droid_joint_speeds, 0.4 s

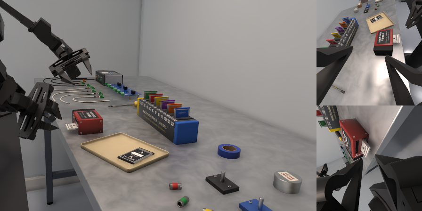R joints 79 37 84 -72 30 2, 272 119 52, 60 56 -58, -41 -41 -82, 25. L joints -2 -6 132 73 59 29, 390 316 143, 29 -81 -51, -87 -1 -49, 66. Camera 158 -710 326, 45 85 -25, 89 -45 6

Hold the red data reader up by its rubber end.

[-0.10, 0.26, -0.32, 0.11, -0.05, -0.15, 0.61, 0.00, 0.00, 0.00, 0.00, 0.00, 0.00, 0.00]
